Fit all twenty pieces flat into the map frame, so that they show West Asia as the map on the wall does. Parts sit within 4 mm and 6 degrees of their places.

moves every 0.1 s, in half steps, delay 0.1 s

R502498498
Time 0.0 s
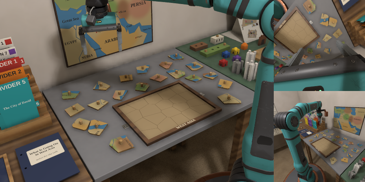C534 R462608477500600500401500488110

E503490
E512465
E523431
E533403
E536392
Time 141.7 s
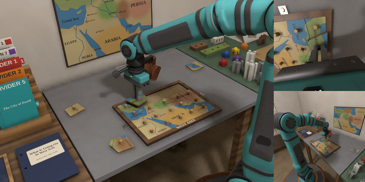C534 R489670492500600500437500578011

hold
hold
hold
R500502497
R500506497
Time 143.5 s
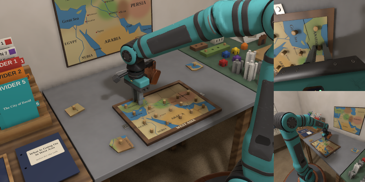C534 R489675492500600500437500578022

R501490498500500500506
R501472498
R501456493
R498450480
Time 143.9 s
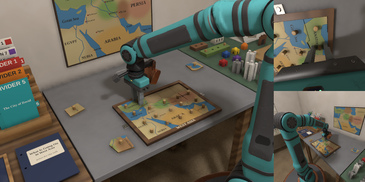C534 R489674492501600500437500578028

R493458455
R483472419500502500500
R475486385
R470494362
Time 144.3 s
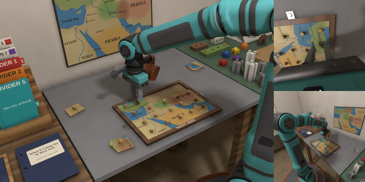C534 R487667486500600500437500578028

R468496351499502502500
R467498349499504502500
R467498349
R467498347
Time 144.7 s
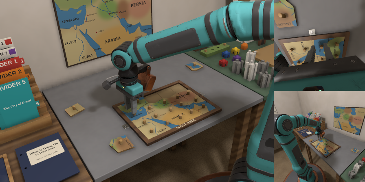C534 R482667465500600501438500579028

R469500354499502502500
R473506371
R478512395499502502500
R486514426
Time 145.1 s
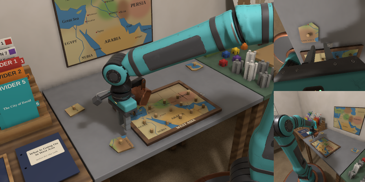C534 R477667443500600501439499580028

R491514453
R496510475
R498508489
hold
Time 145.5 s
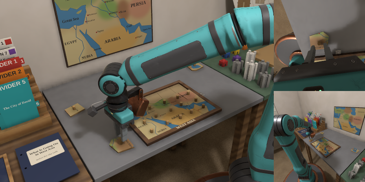C534 R475670433500600501440499580028

hold
hold
hold
R500514500
R498528499
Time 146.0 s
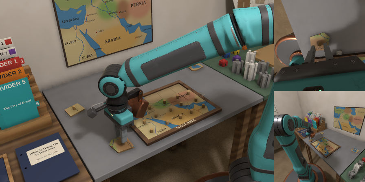C534 R475670433500600500440500580028

R498534499
R500528500
R501516498
hold
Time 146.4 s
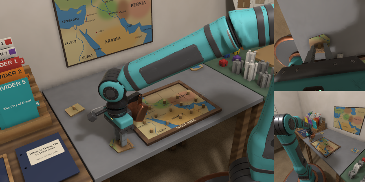C534 R474675433500600500440500580028

hold
R501498498500500500472
hold
hold
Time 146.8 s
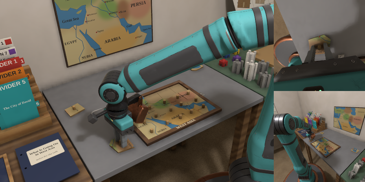C534 R474676433500600500440500580027

hold
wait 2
R503470500
R503446502
R509434514500490500500
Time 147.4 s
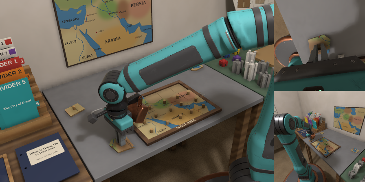C534 R474675433500600500440500580011

R518440533500476500500
R533460568500452500500
R548478602500430500500
R560490627500416500500
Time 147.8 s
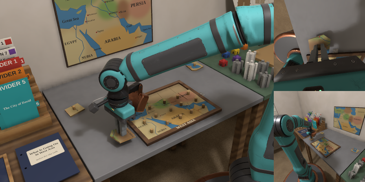C534 R476666437500600500432500573011

R565496637503408500500
R568498640503404501500
R568498643503402501500
R568498643502402499500
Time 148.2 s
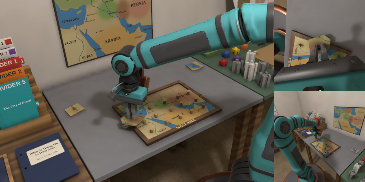C534 R485665457500600499406500535010

R568498645504402499500
R567500642504402500500
R567500641504404500500
R560510624502416500500
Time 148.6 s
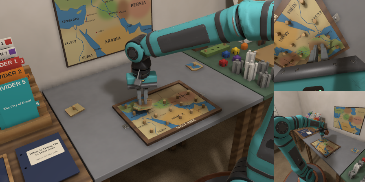C534 R495665480500600499401500483010

R552520604503430499500
R538526573503450499500
R524524548503466499500
R512518525
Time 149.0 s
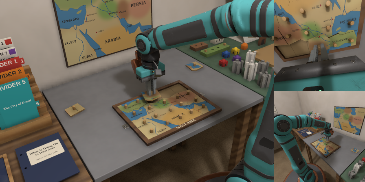C534 R503668497500600500416500445010

R506514512
R503510502
hold
R501500498
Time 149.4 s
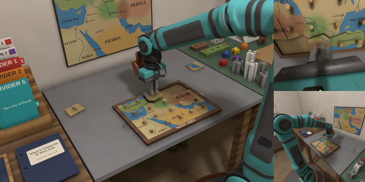C534 R505671500500600500421500439010

hold
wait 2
R501502498
R501506498500498500500
R501512498
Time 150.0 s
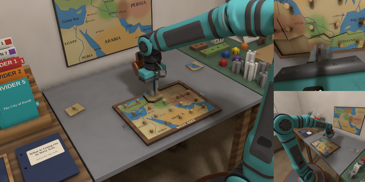C534 R505671500500600500421500439010

R501516498
R500514497
R500512497
hold
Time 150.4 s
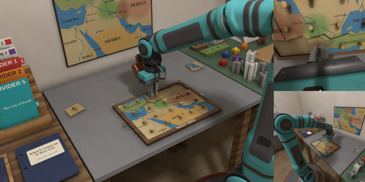C534 R505674500500600500421500438010

R500502497
hold
hold
R501500498500500500512
hold
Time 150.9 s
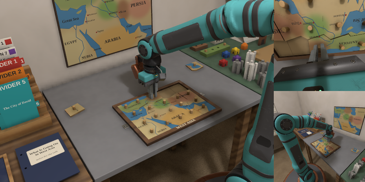C534 R505674500500600500421500438010

hold
hold
R501486498500500500506
R501466498
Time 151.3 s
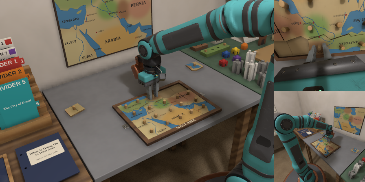C534 R505675500500600500421500438029

R508454506500502500500
R518452519500504500500
R538464545500510500500
R563478576500518500500
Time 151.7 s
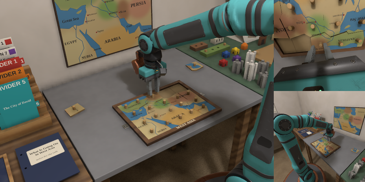C534 R506669502500600500421500439028

R584488601500524500500
R597494616500526500500
R604496622500528500500
R605498623501528498500
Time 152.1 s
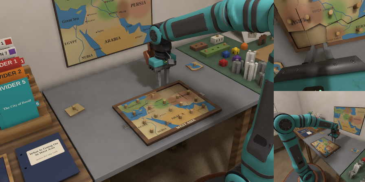C534 R518667517500600499414499449028

R605498626503528499500
R607498625503528499500
R604498626503530499500
R606498625501530498500
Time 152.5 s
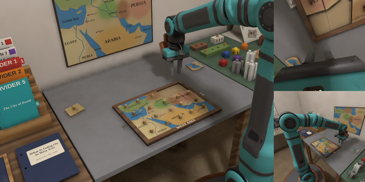C534 R534667536499600500407499463028

R605500625501528498500
R606498626501528498500
R597502618501526498500
R586510602502524499500
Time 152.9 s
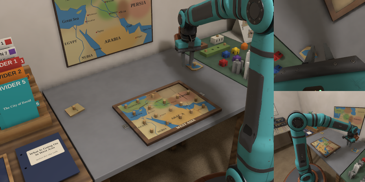C534 R549667556499600499403499478028

R565514577502518498500
R545514553502512498500
R526512530
R512508514
